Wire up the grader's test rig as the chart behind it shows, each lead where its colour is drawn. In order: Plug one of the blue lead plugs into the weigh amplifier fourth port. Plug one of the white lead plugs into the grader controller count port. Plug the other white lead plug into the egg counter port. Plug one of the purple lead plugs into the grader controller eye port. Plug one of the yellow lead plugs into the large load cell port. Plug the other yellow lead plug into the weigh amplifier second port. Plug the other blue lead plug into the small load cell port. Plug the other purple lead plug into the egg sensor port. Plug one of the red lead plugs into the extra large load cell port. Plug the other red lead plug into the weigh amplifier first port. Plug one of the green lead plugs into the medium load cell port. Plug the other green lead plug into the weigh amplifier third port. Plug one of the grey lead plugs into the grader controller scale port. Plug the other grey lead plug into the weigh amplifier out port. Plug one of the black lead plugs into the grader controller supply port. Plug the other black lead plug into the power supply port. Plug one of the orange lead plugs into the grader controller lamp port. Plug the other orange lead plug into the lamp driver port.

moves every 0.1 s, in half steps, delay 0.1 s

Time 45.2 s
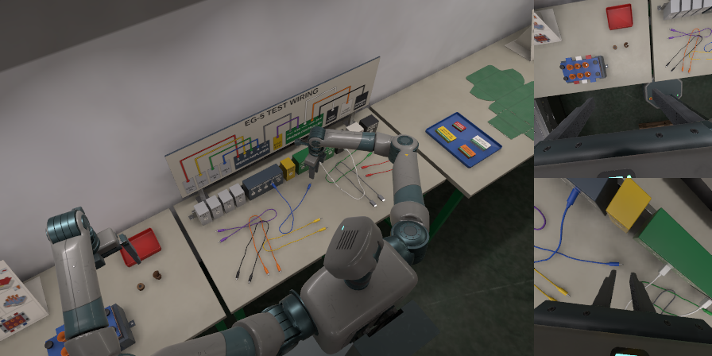C555 R536859499500600501545499589031e615782475 L384746342500600500585500553128e419703268

R382498413500464500500
R382498413500464502500
R382498411500464502500
R382498413500466502500
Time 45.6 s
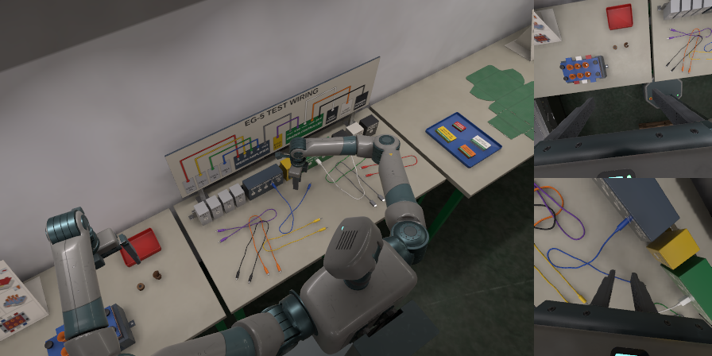C555 R516859485500600500527499596035e598784476 L384746342500600500585500553128e419703268

R382498413500466500503e380504489
R382498413500466500500e376502483
R382498413500466500500e375500477
R382498413500466502500e377502471
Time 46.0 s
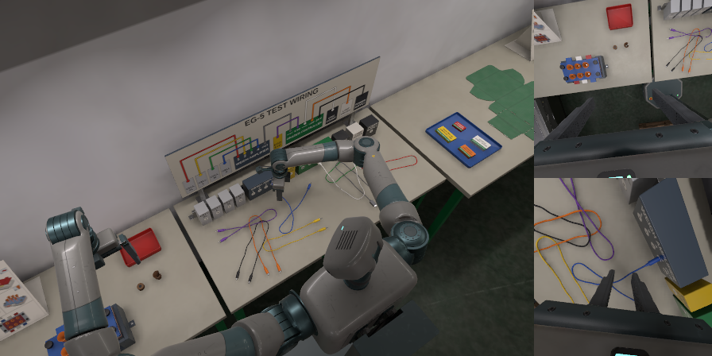C555 R496859471501600500507500600038e578784474 L383746342500600500585500553128e419703268

R382498413500466502500
R384498413500464502500
R384498413500464502503
R384498413500464502500
